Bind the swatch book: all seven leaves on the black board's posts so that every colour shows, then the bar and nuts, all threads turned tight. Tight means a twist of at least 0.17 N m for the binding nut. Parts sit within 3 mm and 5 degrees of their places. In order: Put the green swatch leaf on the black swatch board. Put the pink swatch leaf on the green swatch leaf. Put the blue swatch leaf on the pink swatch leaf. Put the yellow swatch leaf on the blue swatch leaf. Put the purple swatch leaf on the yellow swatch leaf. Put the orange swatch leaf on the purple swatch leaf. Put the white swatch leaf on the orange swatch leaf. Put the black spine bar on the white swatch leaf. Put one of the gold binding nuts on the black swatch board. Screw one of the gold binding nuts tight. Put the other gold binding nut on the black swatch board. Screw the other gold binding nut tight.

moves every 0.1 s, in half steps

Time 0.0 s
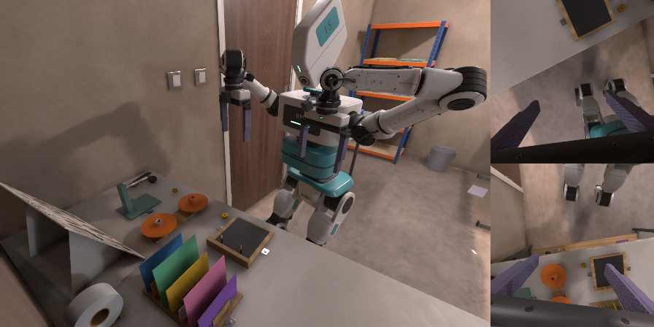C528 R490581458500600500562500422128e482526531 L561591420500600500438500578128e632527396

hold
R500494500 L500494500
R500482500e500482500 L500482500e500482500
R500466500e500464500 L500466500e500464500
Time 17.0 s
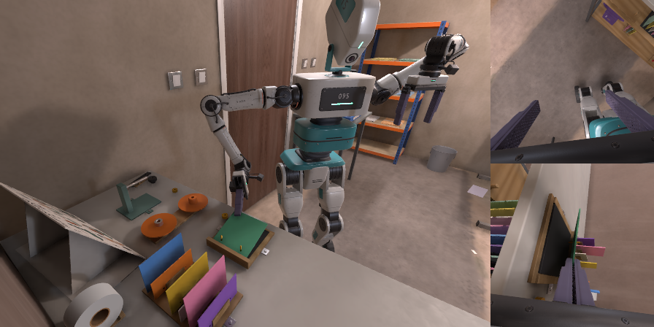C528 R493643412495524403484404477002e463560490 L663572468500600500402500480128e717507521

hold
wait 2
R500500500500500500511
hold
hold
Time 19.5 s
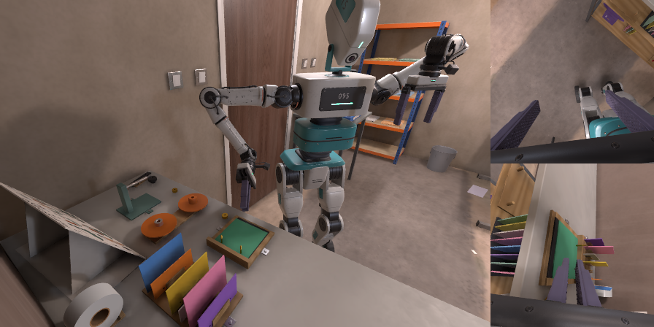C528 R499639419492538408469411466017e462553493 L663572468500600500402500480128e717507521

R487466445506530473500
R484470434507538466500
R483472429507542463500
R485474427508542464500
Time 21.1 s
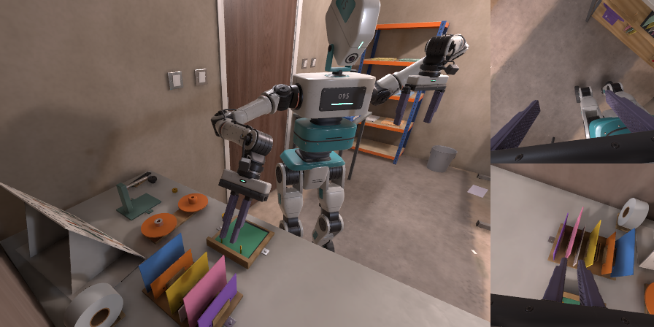C528 R488616359471585456412494546020e479570459 L663572468500600500402500480128e717507521

R489502452502526477500
R485516465499516486500
R485520478497508492500
R489518488
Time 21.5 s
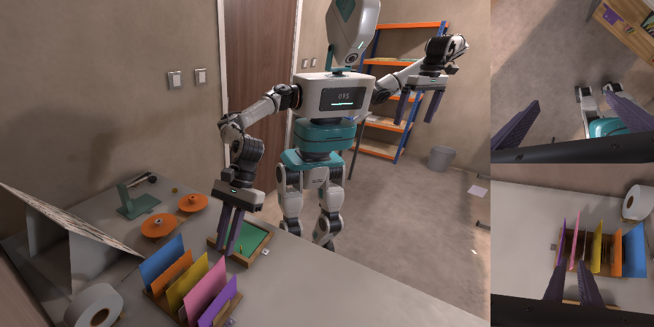C528 R486619352476588460417503556020e486570452 L663572468500600500402500480128e717507521

R491512495
hold
hold
hold
R498506496
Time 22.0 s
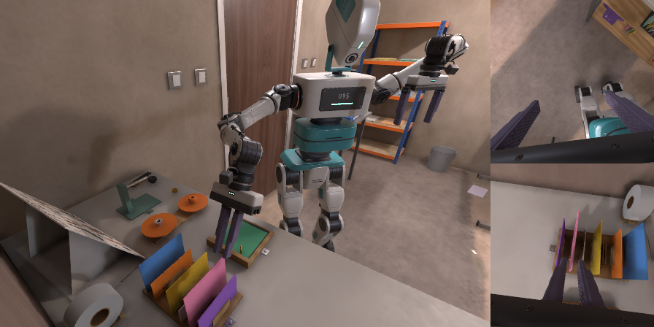C528 R485620352476588459417503556020e486571452 L663572468500600500402500480128e717507521

R495514493
R494526489500498500500
R492534485
R494528486
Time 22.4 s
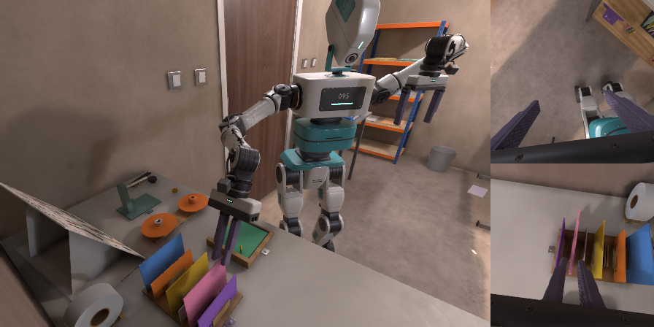C528 R484626349476588459416503555020e488572451 L663572468500600500402500480128e717507521

R495518490
R498508496
hold
hold
R497500500500500500480
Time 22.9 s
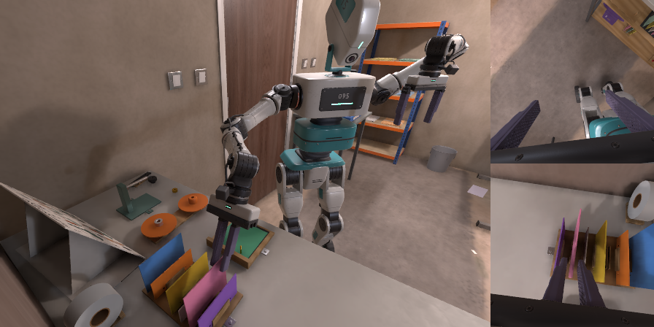C528 R483628348476588459416503555020e489573450 L663572468500600500402500480128e717507521

hold
R500500500
hold
hold
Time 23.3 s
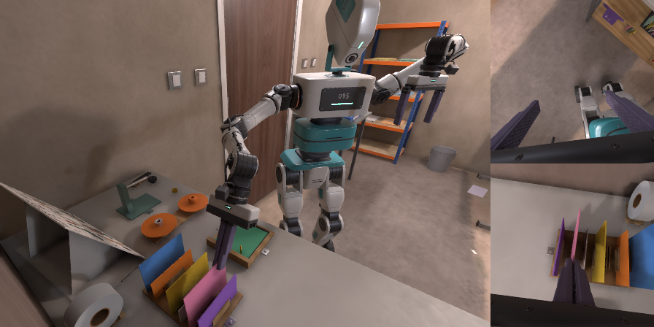C528 R483628348476588459416503555002e489573450 L663572468500600500402500480128e717507521

hold
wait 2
R503494503
R507486507
R512474514500500503500
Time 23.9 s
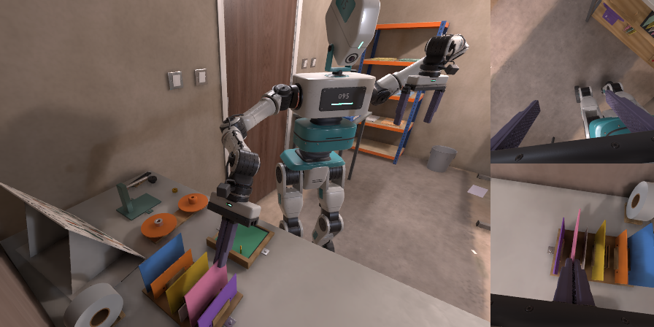C528 R484626349475588459417502555002e489573450 L663572468500600500402500480128e717507521

R517466520500496506500
R520462529498490511500
R520464534495484517500
R516472539493476526500
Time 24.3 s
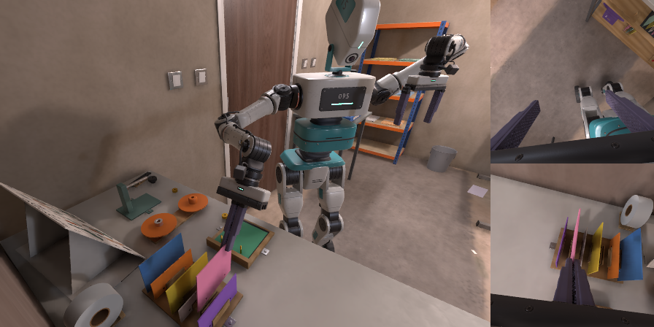C528 R488618356470584454412494547002e483571455 L663572468500600500402500480128e717507521

R514482542490468532500
R511490545489464536500
R510494546491464537500
R508500548491464537500
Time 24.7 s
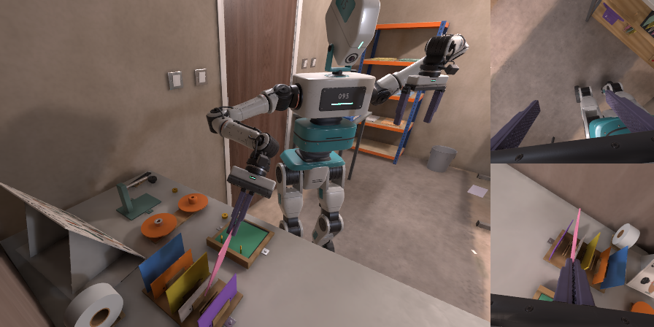C528 R491616365463569439407472524002e474569467 L663572468500600500402500480128e717507521

R506504551491464537500
R503510554492464539500
R499514555494466540500
R499518555494466540500
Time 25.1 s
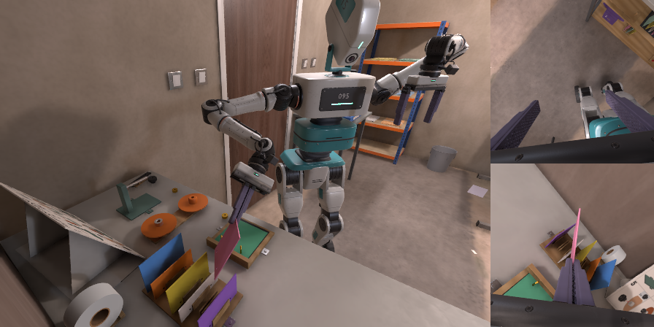C528 R491618377463554424416445503002e467564479 L663572468500600500402500480128e717507521

R499522555493464537500
R499522558493464537500
R499522558494466540500
R499524558494466540500
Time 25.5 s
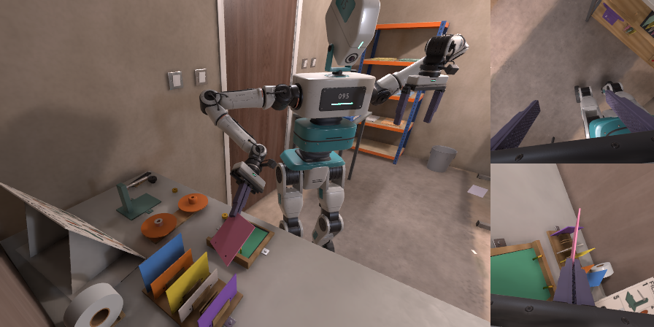C528 R491623390471540413438423486002e463556489 L663572468500600500402500480128e717507521

R499526558494466540500
R500524559494466540500
R502524558494466540500
R503526554493468537500
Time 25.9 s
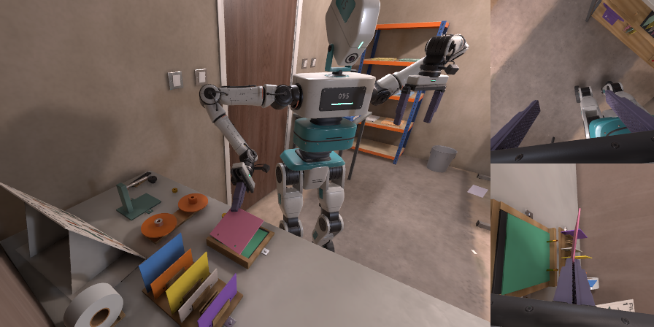C528 R491629403484529406468408477002e462552493 L663572468500600500402500480128e717507521

R502528545495472530500
R503526532495480520500
R501524520496490513500
R500518508499496507500
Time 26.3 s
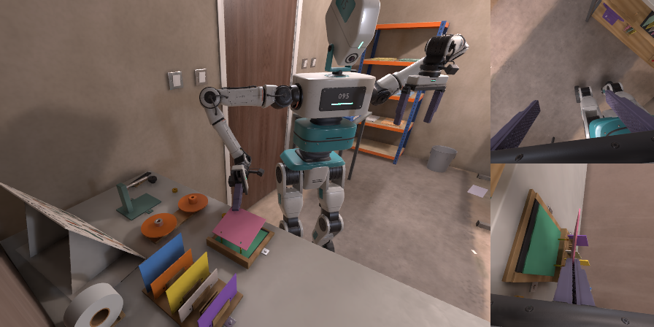C528 R491635410492524403484404477002e462553493 L663572468500600500402500480128e717507521

R501510501
hold
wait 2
R499500499
R497502500
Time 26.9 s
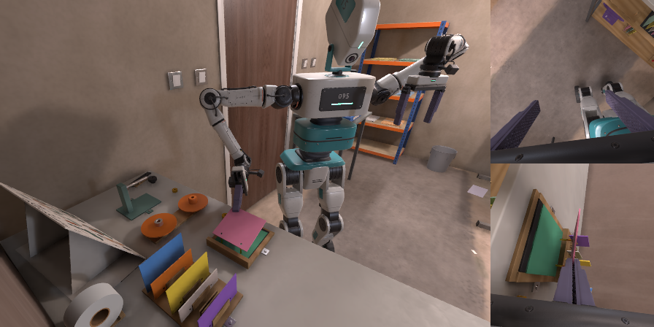C528 R491636410493524403485404477002e462554492 L663572468500600500402500480128e717507521

R499506501499500499500
R499508501
R500512500
R500516500
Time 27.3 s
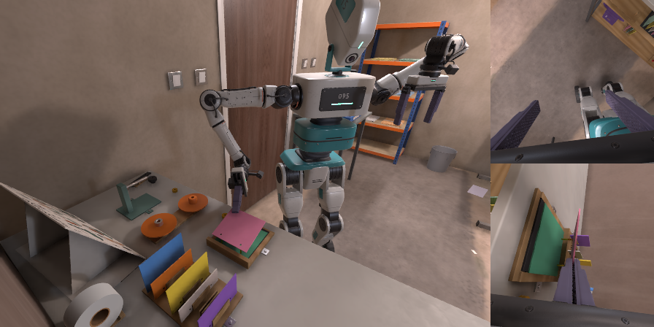C528 R491637410493524403484404478002e462556492 L663572468500600500402500480128e717507521

R499518501
R499518501
R500518500501500499500
R500518500
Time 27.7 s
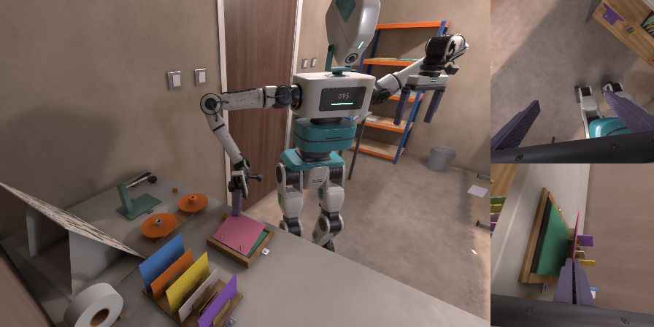C528 R491641410493524403484404477002e463559491 L663572468500600500402500480128e717507521

R500514500
R500508500
R500504500
hold
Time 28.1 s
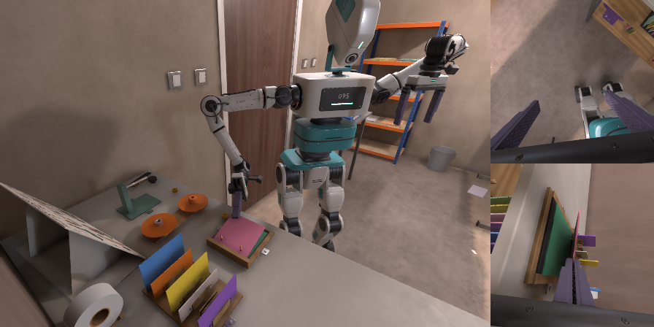C528 R491643410493524403484404477002e463561490 L663572468500600500402500480128e717507521

hold
hold
R501498501500500500511
hold
R500500500
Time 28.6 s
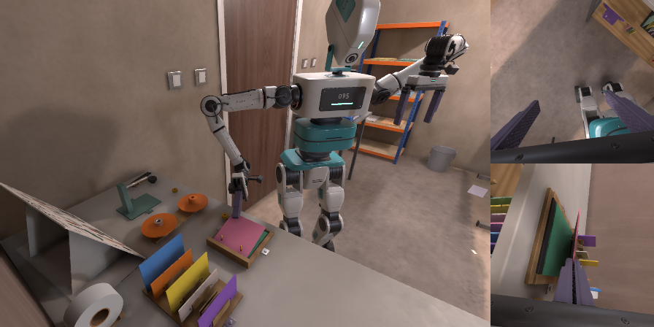C528 R491643410493524403484404477012e463561490 L663572468500600500402500480128e717507521

hold
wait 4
R500502500501500499500
R500506500506500497500
R501510501508500494500
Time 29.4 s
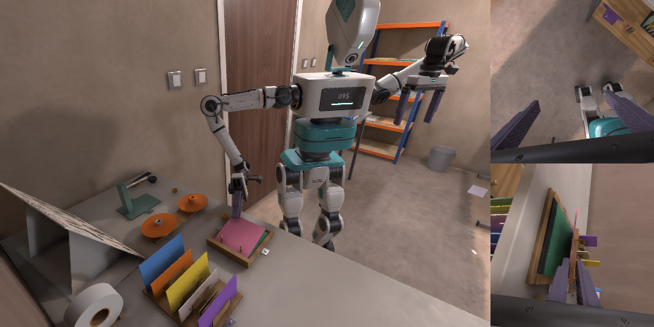C528 R491644410493526404483405475013e463560490 L663572468500600500402500480128e717507521

R503514506510500492500
R508512512511500494500
R512510519508500497500
R517504526504500498500
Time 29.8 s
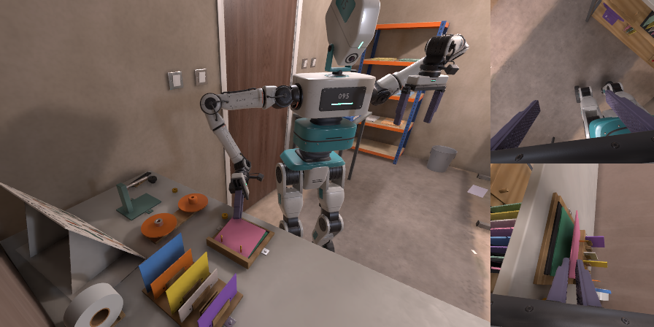C528 R493646412494533406479407469013e463559491 L663572468500600500402500480128e717507521

R520500532501500499500
R520490529
R517480523
R508472515501504496500
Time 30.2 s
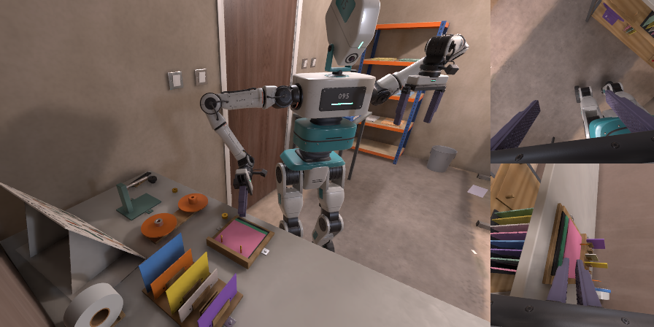C528 R497645419495534406478408468013e463557491 L663572468500600500402500480128e717507521

R496466502502508491500
R482464484503516484507
R469466472504526477500
R458472463505534470500
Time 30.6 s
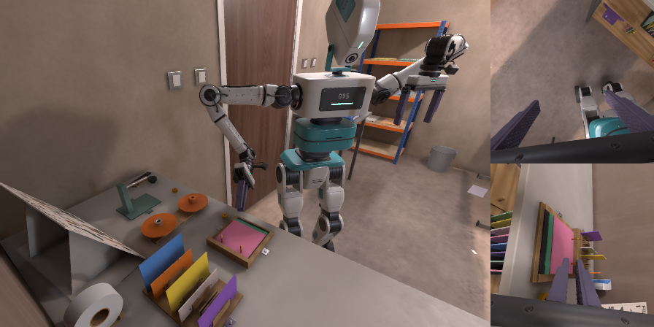C528 R493637416487537408464412469013e462550494 L663572468500600500402500480128e717507521

R452476457507538466500
R449478455508540464500e498480520
R450478457509540463500
R450478457509540463500
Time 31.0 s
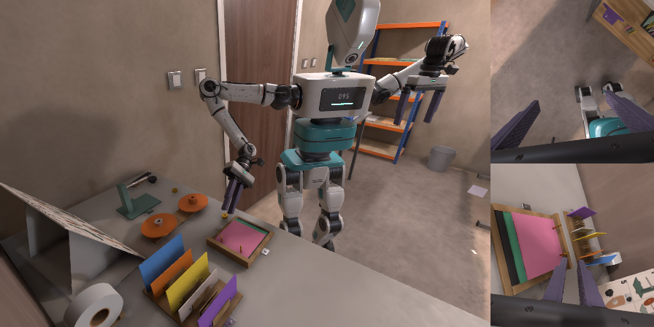C528 R482632406473548417434428480020e462545497 L663572468500600500402500480128e717507521

R451480459510540466500
R454480459510540466500
R454480459508540464500
R454480459508540464500
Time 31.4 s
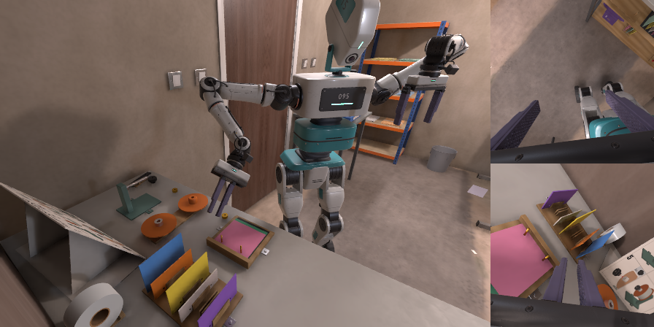C528 R472627397464562430414449499020e462545498 L663572468500600500402500480128e717507521

R455480460509540463500
R455480460509542463500
R457480458508542464500
R460480458508540464500
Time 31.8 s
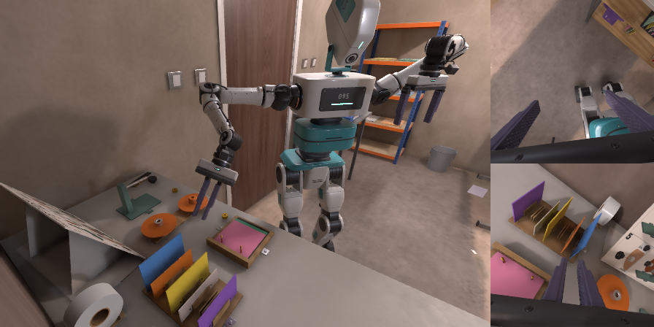C528 R462623388464576446407474525020e462551492 L663572468500600500402500480128e717507521

R461480460508540464500
R463484461507536466500
R467494462505532470500
R471506469506524478500
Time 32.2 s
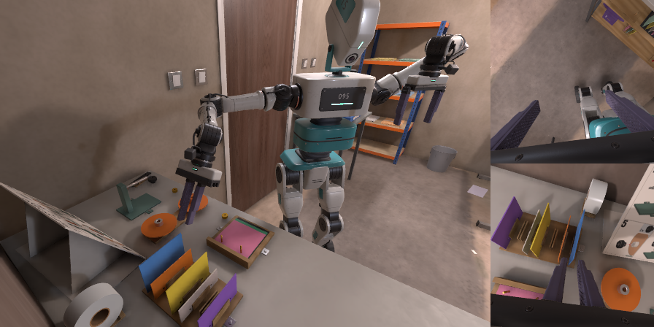C528 R454619379473587459413496549020e466560481 L663572468500600500402500480128e717507521

R477518474504514487500
R483522482501508496500
R490518491e505502491
R494510495
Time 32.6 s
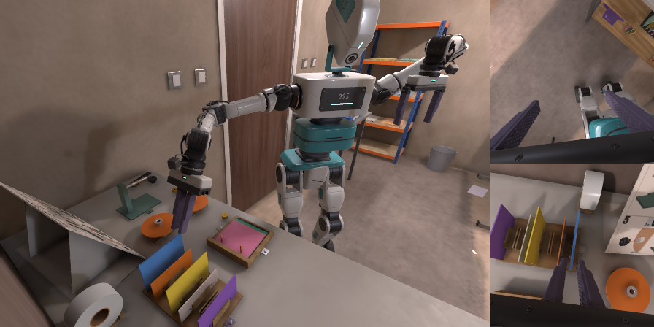C528 R451623375476590463417500555020e469564475 L663572468500600500402500480128e717507521

hold
hold
hold
R499506499
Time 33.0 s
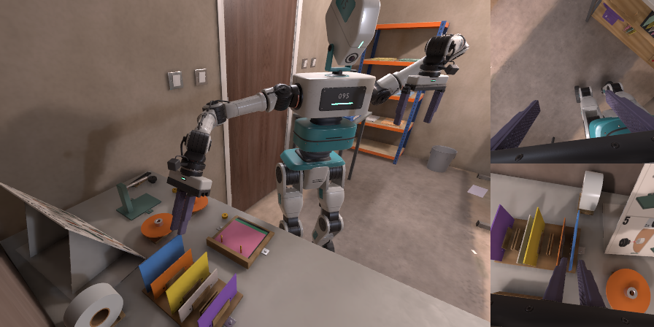C528 R450624374475589463417500555020e469564475 L663572468500600500402500480128e717507521

R497510497
R495518493499500499500
R494524489
R494526489
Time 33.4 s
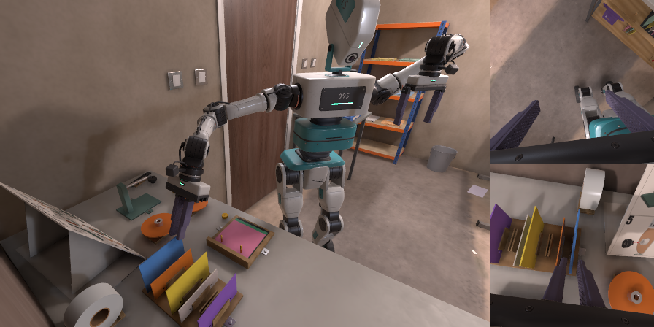C528 R449628373476589462417501555020e469566473 L663572468500600500402500480128e717507521

R494524489
R494518492
R497512494
R499506499499500501500
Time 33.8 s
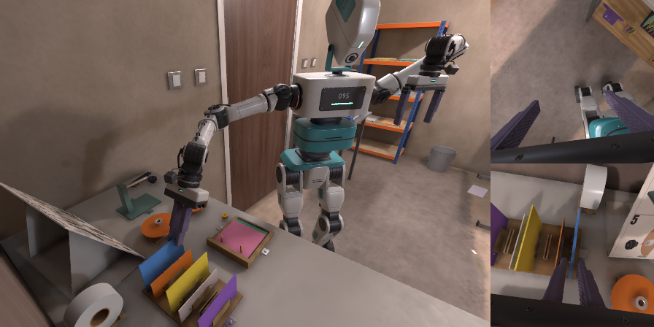C528 R448632371476589462417501555020e471567471 L663572468500600500402500480128e717507521

hold
hold
R500498500500500500480
hold
hold
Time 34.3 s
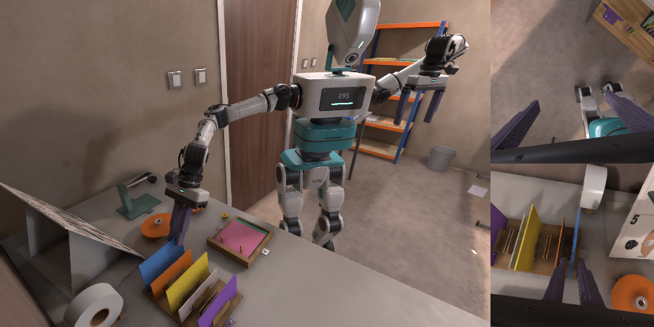C528 R448632371475589462417501555015e471567472 L663572468500600500402500480128e717507521

hold
hold
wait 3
R503494503
R505488507
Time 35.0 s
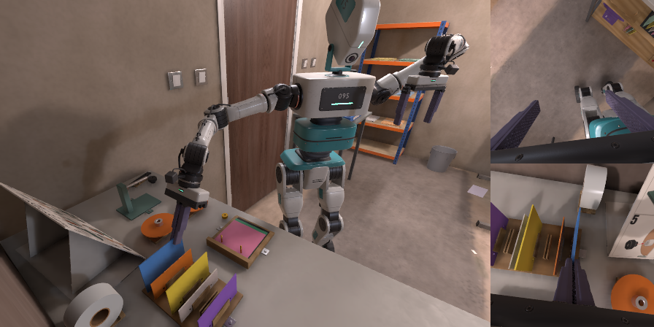C528 R448631372475589462417500555002e470567472 L663572468500600500402500480128e717507521

R511476515
R517466523499498504500
R520464529498490511500
R520470532497484519500
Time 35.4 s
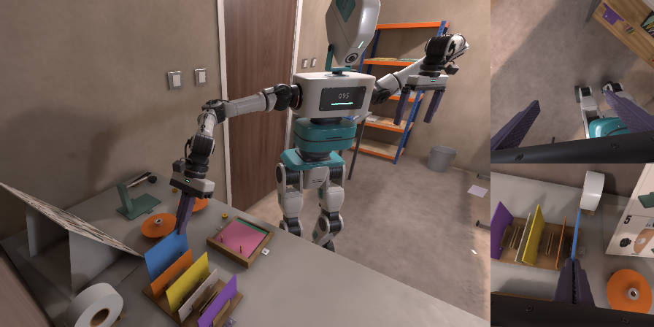C528 R451625376472587460415497553002e467563478 L663572468500600500402500480128e717507521

R522480533493478529500
R526488534490472534500
R527492535491468537500
R529494534492466539500
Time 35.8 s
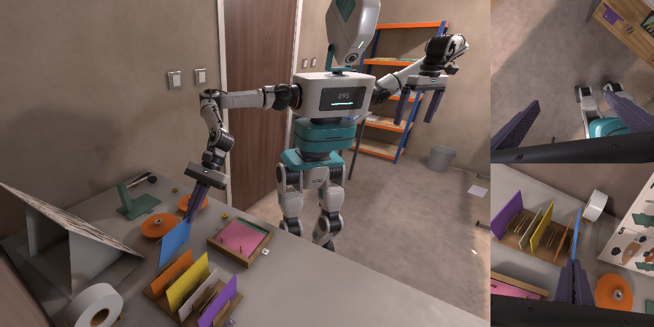C528 R457621383461576448409478536002e463554489 L663572468500600500402500480128e717507521

R531496531491466540500
R536498529489466539500
R536500529491464537500
R536502529492464539500
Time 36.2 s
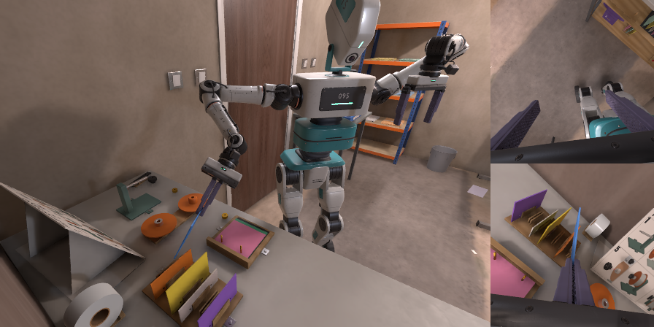C528 R464621390456559432413453515002e462547495 L663572468500600500402500480128e717507521

R538504529492464539500
R540504528492464539500
R540508528492464539500
R541512526494464540500
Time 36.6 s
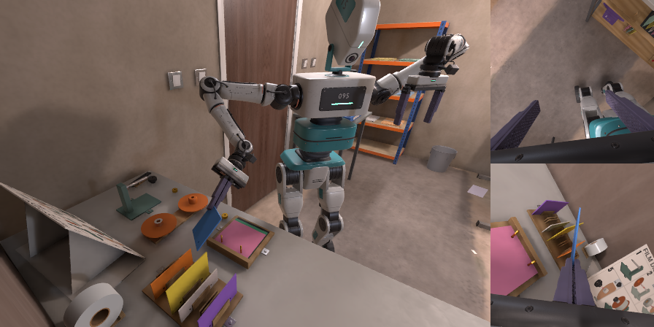C528 R473622397462542418429429496002e462544496 L663572468500600500402500480128e717507521

R541518523495464539500
R541520523496464540500
R541524523496464540500
R541528523498464538500
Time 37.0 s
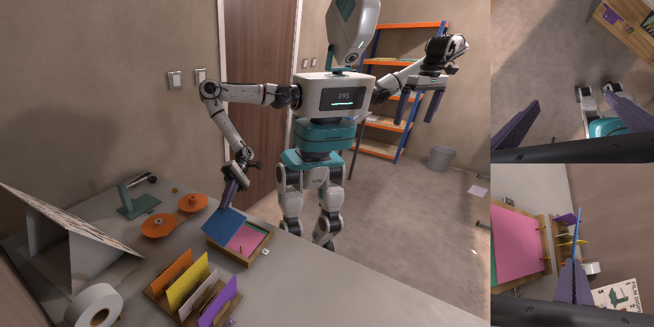C528 R482627402475530408456412483002e462548494 L663572468500600500402500480128e717507521

R535532521498468536500
R529532518499472531500
R521530513500480521500
R512526508499488513500
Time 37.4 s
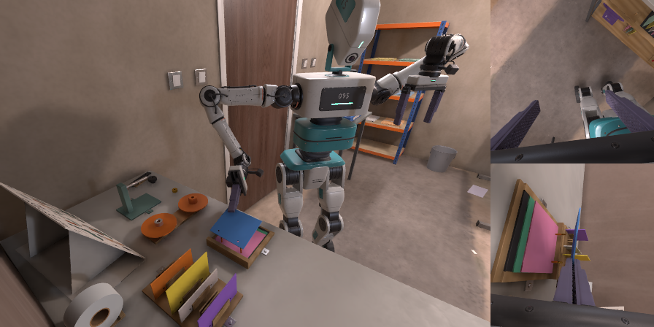C528 R488634406489525404482404477002e462553492 L663572468500600500402500480128e717507521

R506520503
R501510501
R500504500
hold
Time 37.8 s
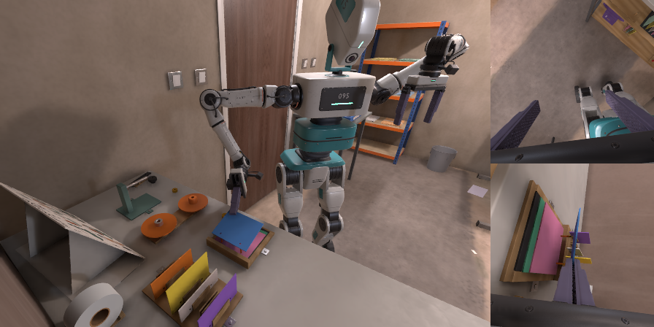C528 R489637407490525404485404477002e462555491 L663572468500600500402500480128e717507521

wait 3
R500500500
R501504501
R501508501
R500512500
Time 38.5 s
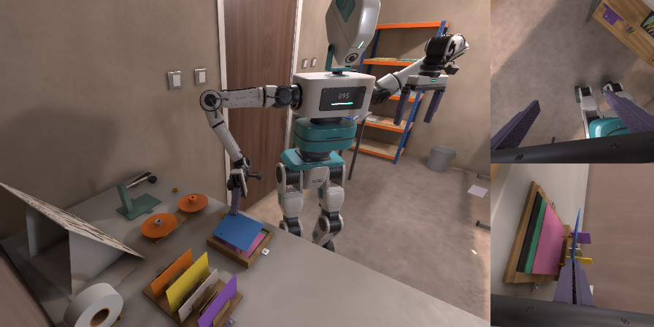C528 R489638407490525404484404477002e463556491 L663572468500600500402500480128e717507521

R500514500
R500516500
R500516500
R500516500
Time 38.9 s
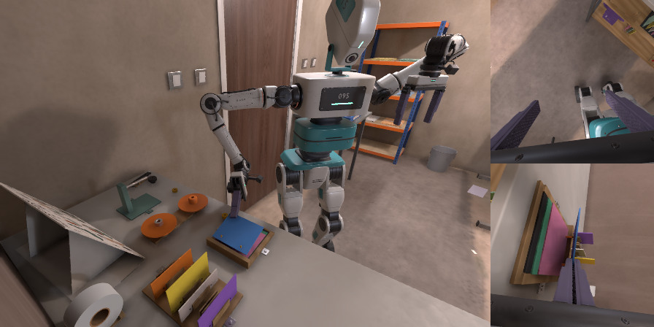C528 R489641407490524403484404477002e463559490 L663572468500600500402500480128e717507521

R499516501
R499512501
R500508500
hold
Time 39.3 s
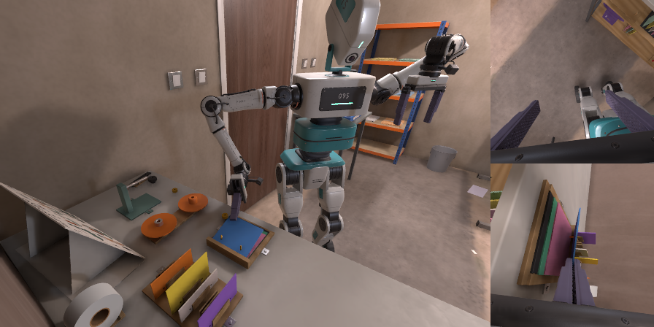C528 R489643407490524404484404477002e463561490 L663572468500600500402500480128e717507521

hold
hold
R500500500500500500511
hold
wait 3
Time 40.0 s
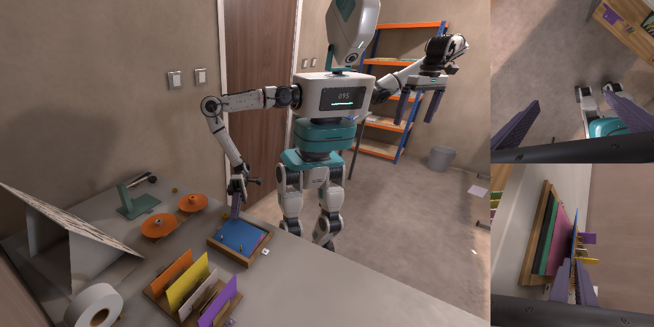C528 R489644407490525404484404477013e463561490 L663572468500600500402500480128e717507521

hold
hold
hold
R500504500503500500500
R501508501506500497500
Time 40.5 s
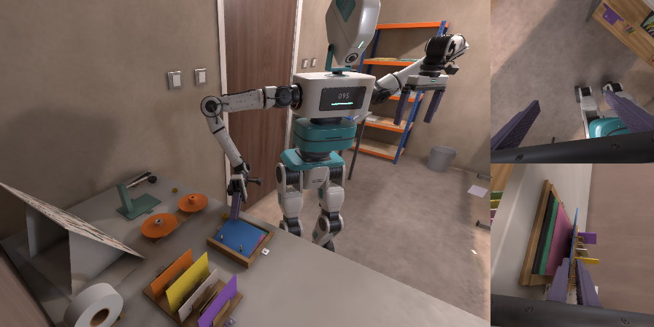C528 R489644407490525404484404476013e463561490 L663572468500600500402500480128e717507521

R503508506507500495500
R508508512508500494500
R514508521507500495500
R518504527506500497500
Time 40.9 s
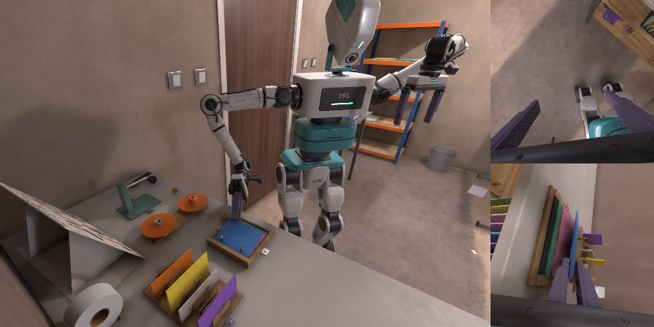C528 R491646410491531405481406471013e463560490 L663572468500600500402500480128e717507521

R520498532
R519488530
R515478522499500499500
R509468511501504496500
